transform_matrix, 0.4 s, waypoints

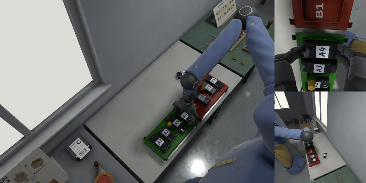R 506 -158 88, 1 0 -100, -99 -11 -1, 100, tips 0 -63 177, 15 59 178, -15 60 178. Base. Camera 153 425 1402, 44 -31 -84, -64 -76 -6
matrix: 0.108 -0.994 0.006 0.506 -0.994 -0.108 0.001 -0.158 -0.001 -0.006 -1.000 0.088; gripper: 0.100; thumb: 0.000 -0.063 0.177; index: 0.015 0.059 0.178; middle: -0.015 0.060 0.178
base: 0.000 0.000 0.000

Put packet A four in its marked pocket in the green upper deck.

matrix: 0.120 -0.993 0.008 0.506 -0.993 -0.120 0.001 -0.158 0.000 -0.009 -1.000 0.084; gripper: 0.105; thumb: 0.000 -0.066 0.177; index: 0.015 0.062 0.178; middle: -0.015 0.062 0.178
